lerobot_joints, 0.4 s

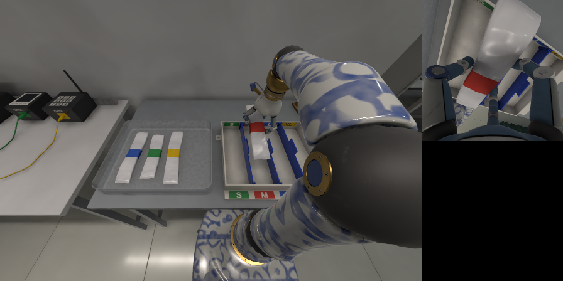R joints 29 -6 19 108 4 69 82, 424 -42 166, 16 0 -99, -3 -100 0, 70, tips 0 -46 147, 36 23 146, -34 22 146. Torso joints 463. Base. Head 0 52. Camera 15 151 569, 62 0 -78, 0 -100 0
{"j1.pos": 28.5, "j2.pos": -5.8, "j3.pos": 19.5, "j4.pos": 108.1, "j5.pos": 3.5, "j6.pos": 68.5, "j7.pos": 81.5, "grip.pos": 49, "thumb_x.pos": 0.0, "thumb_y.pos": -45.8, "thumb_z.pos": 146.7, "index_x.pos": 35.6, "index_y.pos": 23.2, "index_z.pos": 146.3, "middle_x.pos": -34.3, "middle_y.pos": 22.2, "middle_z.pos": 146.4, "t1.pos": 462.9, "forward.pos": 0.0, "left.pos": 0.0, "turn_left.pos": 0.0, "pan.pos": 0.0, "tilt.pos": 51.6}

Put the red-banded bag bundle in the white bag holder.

{"j1.pos": 29.8, "j2.pos": -4.2, "j3.pos": 17.2, "j4.pos": 111.5, "j5.pos": 3.8, "j6.pos": 63.2, "j7.pos": 77.4, "grip.pos": 39, "thumb_x.pos": 0.0, "thumb_y.pos": -39.5, "thumb_z.pos": 145.8, "index_x.pos": 33.6, "index_y.pos": 19.1, "index_z.pos": 145.8, "middle_x.pos": -32.5, "middle_y.pos": 18.7, "middle_z.pos": 146.3, "t1.pos": 462.9, "forward.pos": 0.0, "left.pos": -0.1, "turn_left.pos": 0.0, "pan.pos": -0.1, "tilt.pos": 51.5}
